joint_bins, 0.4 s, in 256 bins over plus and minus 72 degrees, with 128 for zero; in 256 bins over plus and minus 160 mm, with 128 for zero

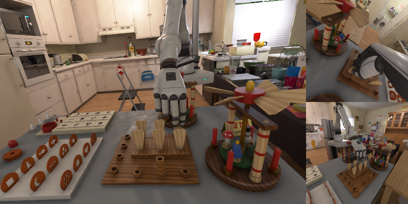R joints 30 33 100 31 16 -48, 675 -295 98, 0 1 -100, 95 -30 0, 1, tips 22 52 178, 34 74 179, 9 75 178, -14 57 93, -30 56 85. Torso joints 540. Base. Camera 1154 -481 371, -92 19 -35, 23 97 -8

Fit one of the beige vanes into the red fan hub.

128 127 128 125 129 130 0 129 133 125 127 123 126 127 125 126 128 128 125 129 127 125 128 128 128 128
